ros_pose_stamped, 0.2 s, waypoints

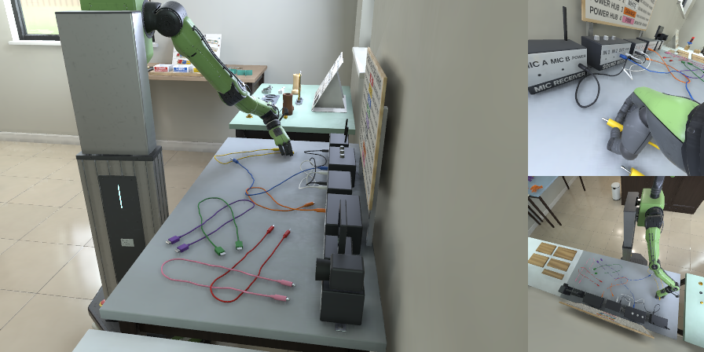R 302 -590 -4, 10 -34 -94, -96 -26 -1, 2, tips 18 34 106, 18 59 108, 7 43 74, -10 40 66. Base. Camera -1427 -578 663, 91 6 -41, 6 -100 0
pose: {position: {x: 0.3023, y: -0.5899, z: -0.0041}, orientation: {x: 0.782, y: -0.597, z: 0.146, w: 0.104}}
gripper: {position: 0.0022}
thumb: {thumb_x: 0.0177, thumb_y: 0.0338, thumb_z: 0.1064}
index: {index_x: 0.0184, index_y: 0.0587, index_z: 0.1076}
middle: {middle_x: 0.0066, middle_y: 0.0434, middle_z: 0.0738}
ring: {ring_x: -0.0099, ring_y: 0.0399, ring_z: 0.0655}
base: {forward: 0.0000, left: 0.0000, turn_left: 0.000}

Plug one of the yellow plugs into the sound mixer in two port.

pose: {position: {x: 0.3009, y: -0.5898, z: -0.0065}, orientation: {x: 0.782, y: -0.597, z: 0.145, w: 0.105}}
gripper: {position: 0.0017}
thumb: {thumb_x: 0.0182, thumb_y: 0.0358, thumb_z: 0.1049}
index: {index_x: 0.0189, index_y: 0.0558, index_z: 0.1066}
middle: {middle_x: 0.0065, middle_y: 0.0437, middle_z: 0.0733}
ring: {ring_x: -0.0099, ring_y: 0.0395, ring_z: 0.0653}
